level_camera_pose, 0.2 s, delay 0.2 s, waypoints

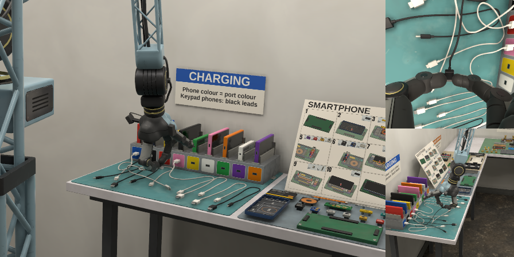R -80 434 1569, 9 95 30, 53 -30 79, 8, tips 0 -18 158, 30 126 155, 0 14 161, -30 127 155. Camera 495, 1 20 98, 100 -5 0
R480608642509595530553470579008t500500500i500500500m500500500r500500500

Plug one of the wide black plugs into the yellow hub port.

R479609641509598520571480568000t500510493m500483490
